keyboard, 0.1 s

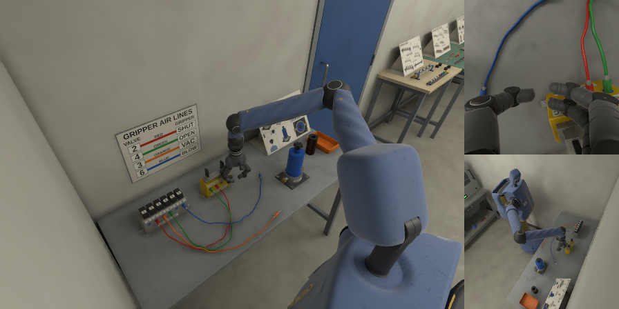R 6 1012 1008, 0 100 -1, -94 0 -33, 22, tips 0 -23 159, 15 21 160, -15 22 160. Base. Camera 1098, -1 64 77, 100 1 0

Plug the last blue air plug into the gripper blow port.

> d21 f1 w18 e2 x1
